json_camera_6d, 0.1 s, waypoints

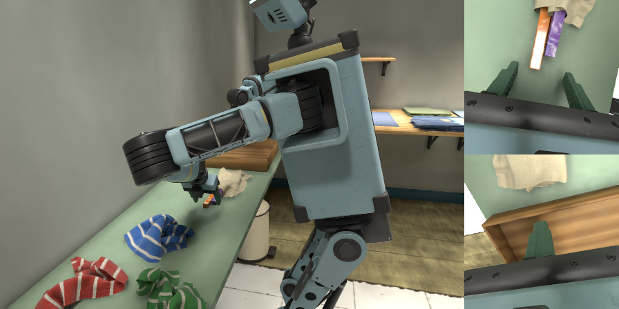R 28 -44 1459, 3 94 33, -96 -7 27, 0. L -86 155 1130, 17 66 73, 96 7 -28, 72. Base. Camera 548, -3 -95 -32
{"right": {"position": [0.028, -0.044, 1.459], "rotation": [-0.281, 0.321, -0.904, -0.959, -0.068, 0.274], "gripper": 0.000}, "left": {"position": [-0.086, 0.155, 1.130], "rotation": [0.234, -0.749, 0.620, 0.957, 0.066, -0.281], "gripper": 0.072}, "base": [0.000, 0.000, 0.000]}

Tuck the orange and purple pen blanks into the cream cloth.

{"right": {"position": [0.028, -0.044, 1.458], "rotation": [-0.282, 0.318, -0.905, -0.959, -0.067, 0.275], "gripper": 0.000}, "left": {"position": [-0.088, 0.154, 1.133], "rotation": [0.232, -0.745, 0.625, 0.957, 0.060, -0.284], "gripper": 0.036}, "base": [0.000, 0.000, 0.000]}
